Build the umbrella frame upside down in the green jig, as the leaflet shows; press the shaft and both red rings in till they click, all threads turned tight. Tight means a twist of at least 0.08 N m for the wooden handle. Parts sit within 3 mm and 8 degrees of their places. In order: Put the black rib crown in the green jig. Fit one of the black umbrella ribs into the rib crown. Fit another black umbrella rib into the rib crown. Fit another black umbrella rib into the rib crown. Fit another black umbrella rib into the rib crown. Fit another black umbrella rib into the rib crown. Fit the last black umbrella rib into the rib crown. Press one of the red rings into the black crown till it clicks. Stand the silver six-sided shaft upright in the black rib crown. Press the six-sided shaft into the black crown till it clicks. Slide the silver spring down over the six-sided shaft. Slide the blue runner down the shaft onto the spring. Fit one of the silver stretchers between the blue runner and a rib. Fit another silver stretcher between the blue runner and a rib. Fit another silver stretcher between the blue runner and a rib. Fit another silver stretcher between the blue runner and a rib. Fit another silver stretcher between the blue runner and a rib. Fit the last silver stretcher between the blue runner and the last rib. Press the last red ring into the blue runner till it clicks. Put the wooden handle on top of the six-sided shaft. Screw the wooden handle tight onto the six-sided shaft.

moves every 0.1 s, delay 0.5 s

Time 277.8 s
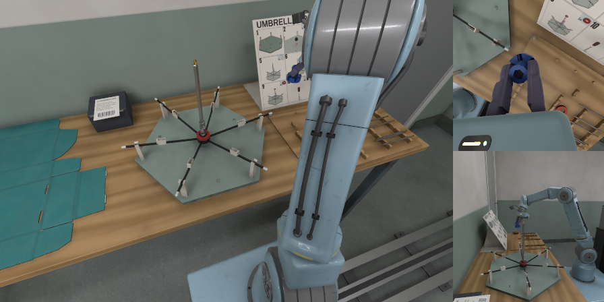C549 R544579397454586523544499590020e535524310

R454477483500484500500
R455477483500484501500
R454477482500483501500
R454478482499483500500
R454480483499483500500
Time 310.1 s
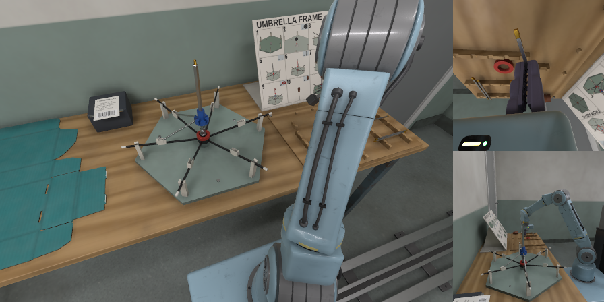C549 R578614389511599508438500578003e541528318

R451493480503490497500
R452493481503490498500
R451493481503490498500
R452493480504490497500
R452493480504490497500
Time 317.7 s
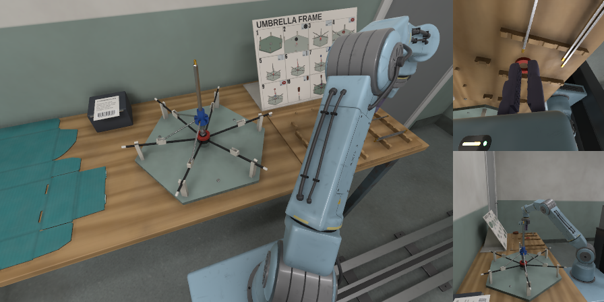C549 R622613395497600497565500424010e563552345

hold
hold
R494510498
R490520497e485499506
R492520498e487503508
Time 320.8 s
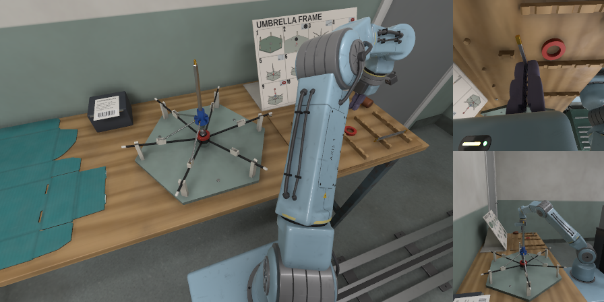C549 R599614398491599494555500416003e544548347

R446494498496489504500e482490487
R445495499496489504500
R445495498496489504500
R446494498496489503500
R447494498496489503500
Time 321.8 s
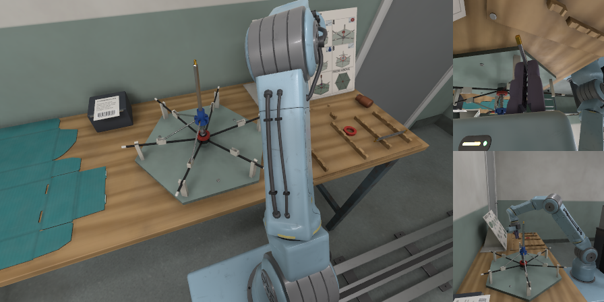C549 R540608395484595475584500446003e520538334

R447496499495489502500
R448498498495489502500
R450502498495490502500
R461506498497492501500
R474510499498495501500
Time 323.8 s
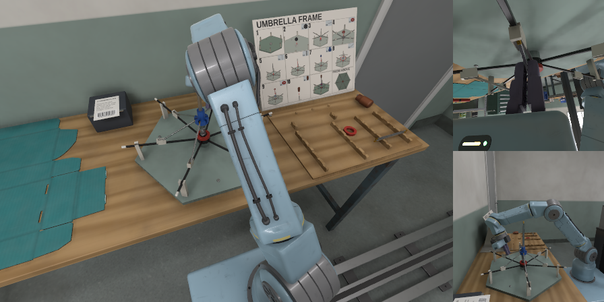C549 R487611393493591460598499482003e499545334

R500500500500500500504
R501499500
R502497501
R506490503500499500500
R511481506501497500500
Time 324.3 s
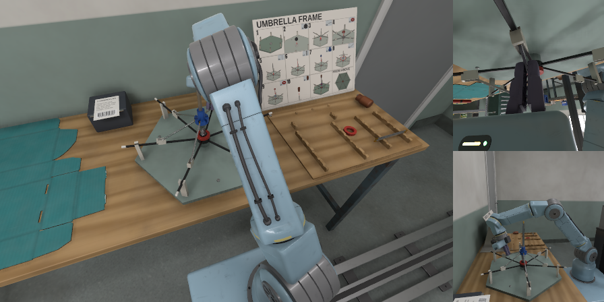C549 R487612393493592461598500482004e499545334

R524480505502491499500
R541486500503483499500
R554495495504478500500
R557500492504476501500
R556502491504476501500
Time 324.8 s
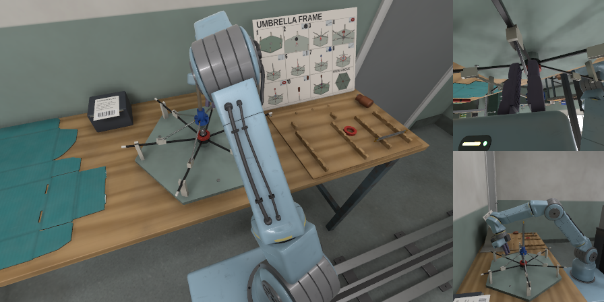C549 R490608394493592461599500484010e501544334

R556503490505476500500
R557504490505475501500
R556504491504475502500
R556504491504476502500
R555504490504476502500
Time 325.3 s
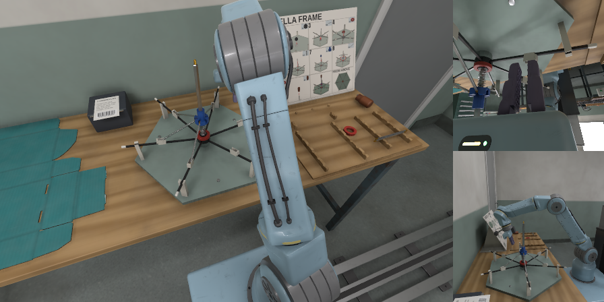C549 R516605392507595468597501522010e512537329

R555504490504476503500
R555504490503476503500
R555504490503476503500
R554504491503476503500
R555503490502476504500
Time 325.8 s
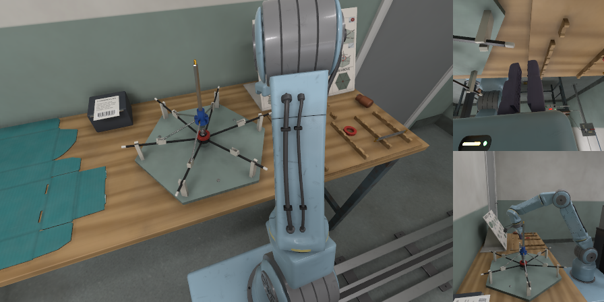C549 R547607387515597482577500563010e524530321

R554503490501476504500
R555504490501476504500
R554504490501476504500
R554504490501476505500
R553505490501476505500e536508503
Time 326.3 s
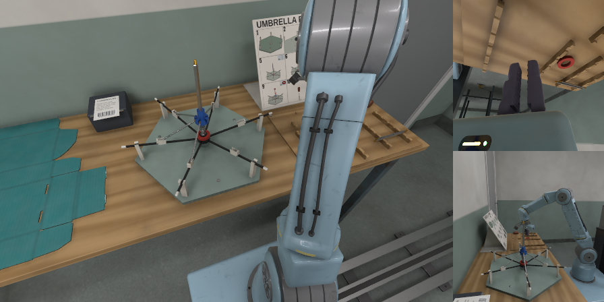C549 R577609382513599493542500591010e538527317

R553506489500476504500
R552508489499476504500
R545512491499479503500
R532515493500485502500
R517511496500492501500
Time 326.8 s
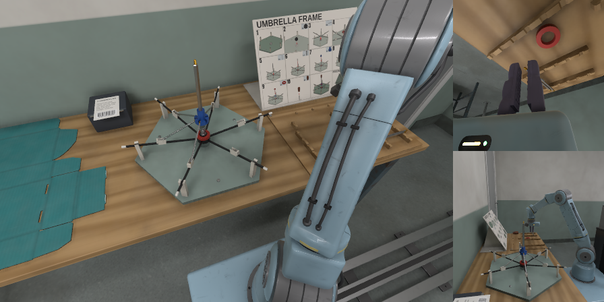C549 R606611377506600500498500600010e554530319

R507506499500497501500
hold
hold
R500499500
R500505501
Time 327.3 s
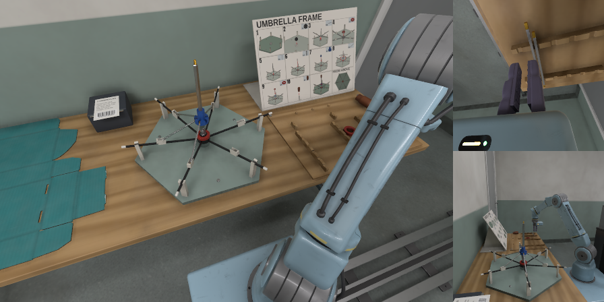C549 R627617373500600500466500594010e570536322

R499515503
R499519504
R499516502
R502510500
R504504498
R507501497
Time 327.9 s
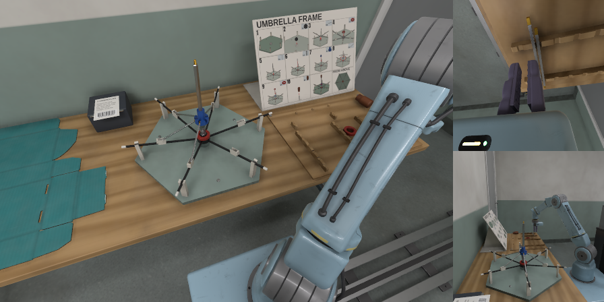C549 R627619373500600500466500594010e571538323

R508501496
R508501497
R508501497
R505497498
R499488499
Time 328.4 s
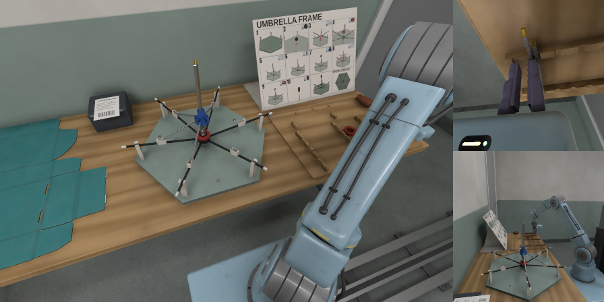C549 R628625373499600500466500594010e572539325

R492482502
R488482503
R489488502
R494495501
hold
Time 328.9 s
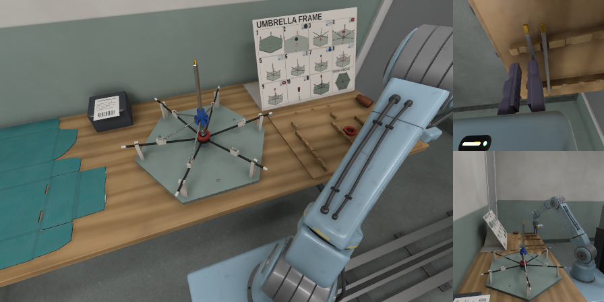C549 R631624372499600500466500594010e573539324

hold
hold
R504510503
R507520506500499500500
R506520505
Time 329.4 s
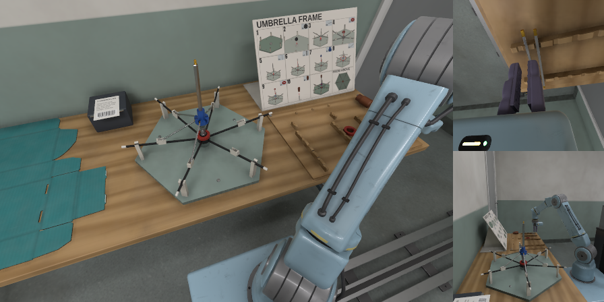C549 R627618373500600500466500594010e570537322

R502512501
R501506499
R501505499
R501504498
R500504498499500499500
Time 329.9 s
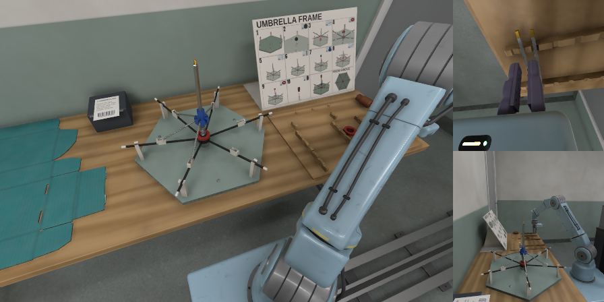C549 R628624375499600500466500594010e572540325

hold
R500505499499500500490
hold
hold
hold
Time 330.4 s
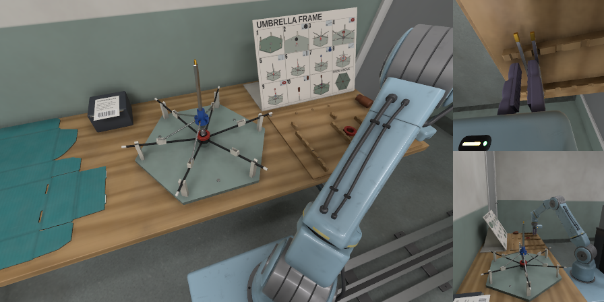C549 R629625374500600500466500594010e573540326

hold
hold
hold
hold
R497487500500498500500
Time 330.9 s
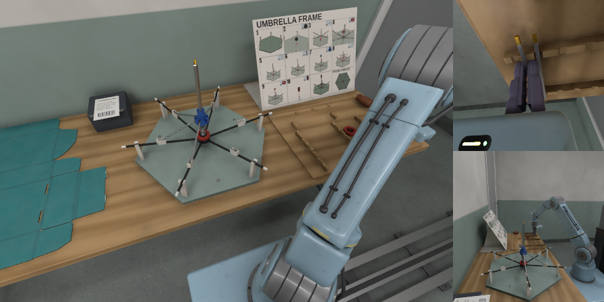C549 R629627374500600499466501594003e573540326

R491476499500495499500
R475474497501489497500
R460481494502482496500
R452486493503477496500
R450490493503476496500
R449493494503476496500
R448493493504476496500
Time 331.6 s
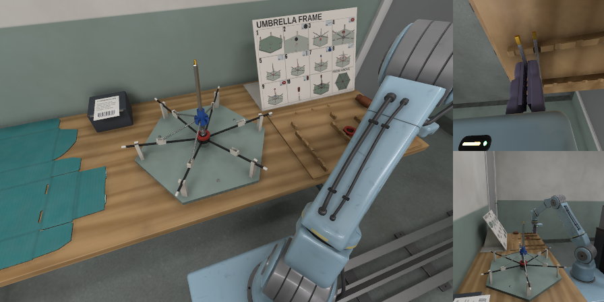C549 R624619373502600500458501591003e568536322

R449494493504476497500
R449494494504476498500
R448494494505476498500
R448493493505476498500
R448493494505476498500
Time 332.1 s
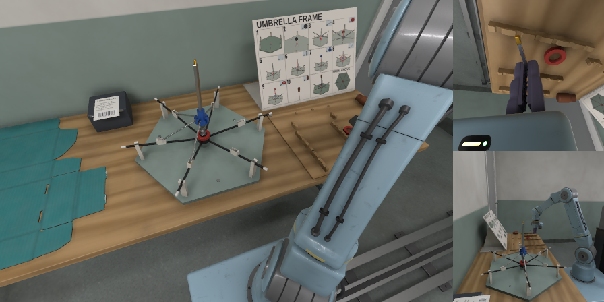C549 R597614369508599509423501564003e552524305

R448494494505476499500
R448494493505476500500
R447494494506476501500
R447494494506476501500
R447494493505476501500
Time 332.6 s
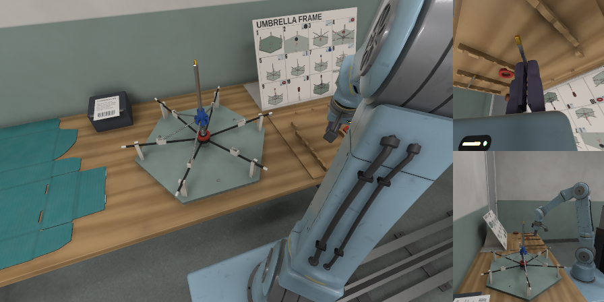C549 R566610365505597523402501519003e540519289

R446494493505476502500
R447494493505476503500
R446494493505476503500
R446495493505476503500
R446497493505476504500
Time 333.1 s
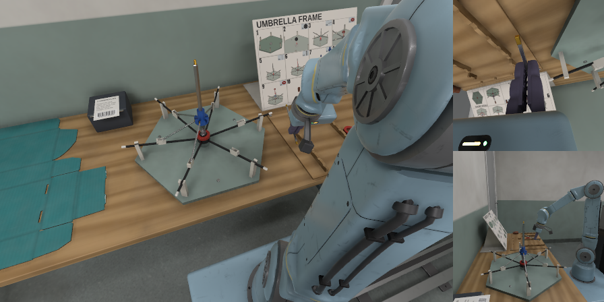C549 R537606361492594532403501474003e534518275

R450500493504477504500
R461505495503483503500
R475509496501489502500
R487506498500494502500
R496502500
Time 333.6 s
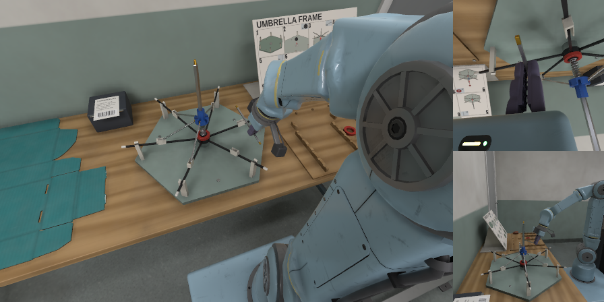C549 R511604357474591533422500438003e533518270

hold
hold
R501505500500500499500
R501511500499499498500
R500512500498499497500
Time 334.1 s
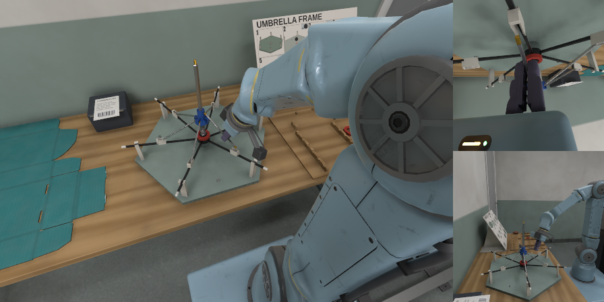C549 R499607355465589529435499424003e533518273

R500510500498500497500
R500507500497500498500
R501505500
R501502500499500499500
hold
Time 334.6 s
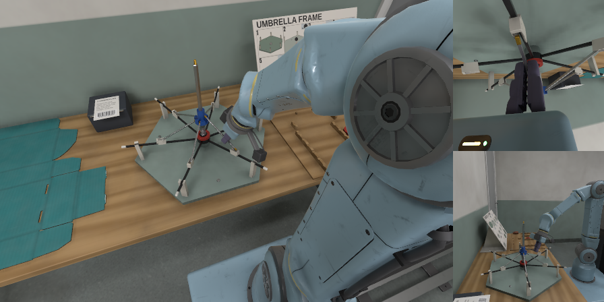C549 R499610355467590528436500423003e533518276

R500500500
hold
R500500500500500500510
R500500500500500500504
hold
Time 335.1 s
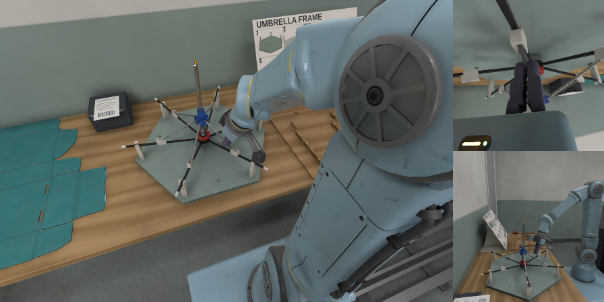C549 R499612355469592525436499423003e532518278

R500498498
R501494496
R508486495499502500500
R518480497499506499500
R534483501498514498500e497500481
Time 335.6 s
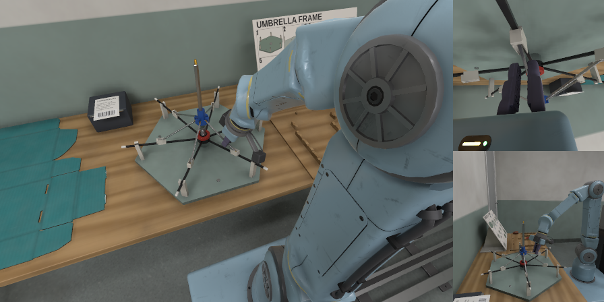C549 R499612355469592525436499423010e532518278

R548491506497521497500
R556498509496525497500
R556502510496526497500
R556504512495527497500
R556505512495527498500
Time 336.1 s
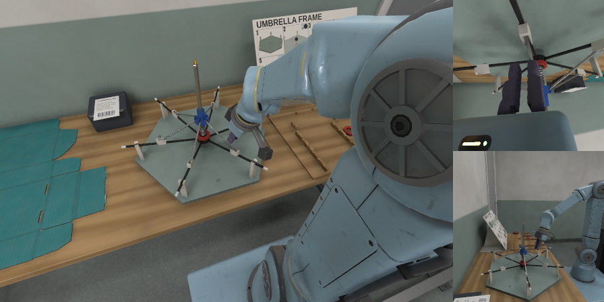C549 R507605354473593527428499430010e533518270

R556505511495527498500
R556505511495527499500
R556505511495527499500
R556505511495527500500
R555505511494527500500
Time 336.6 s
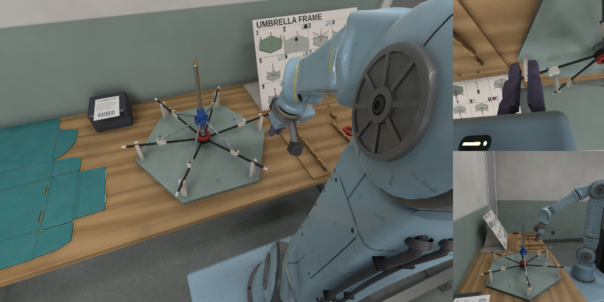C549 R537606360491596528404499472010e533518274

R555506511494527501500
R555505510495527501500
R554504510496526501500
R553505510496526502500
R554505510496526503500
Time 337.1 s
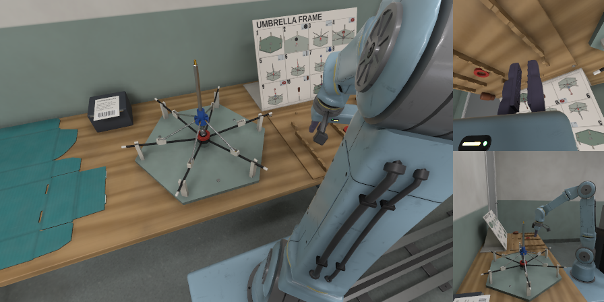C549 R567608366503598519403499522010e540519289

R553505510496527504500
R552506511496526504500
R553508511497526504500
R549510510498524503500e533524527
R537513507499519502500
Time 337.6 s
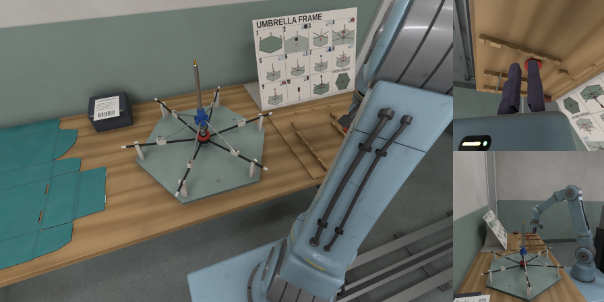C549 R597611371506600507425500566010e552524307

R523514505499512502500
R511509503500506501500
hold
hold
hold
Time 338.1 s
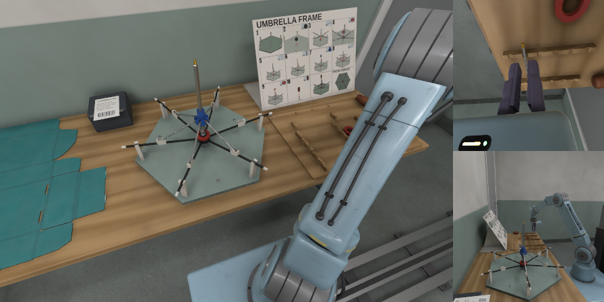C549 R622616377501600500462500592010e568536322

R505511501
R509520503
R508521502
R503514500
R501508498499499500500
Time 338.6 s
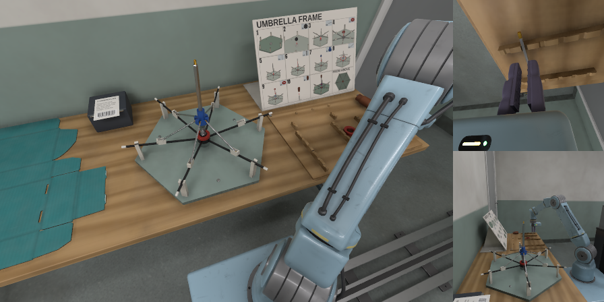C549 R625618377500600500467500594010e570538324

R500505498
hold
hold
R500500500500500500490
hold
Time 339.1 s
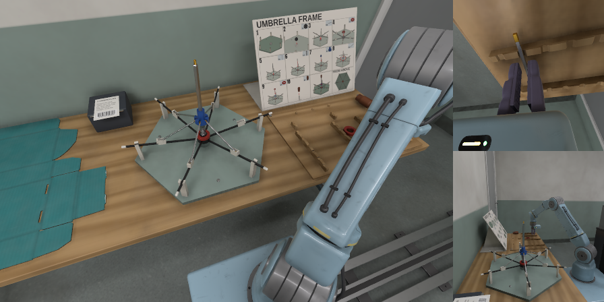C549 R628627378500600500466500594010e573542327

hold
hold
hold
hold
hold
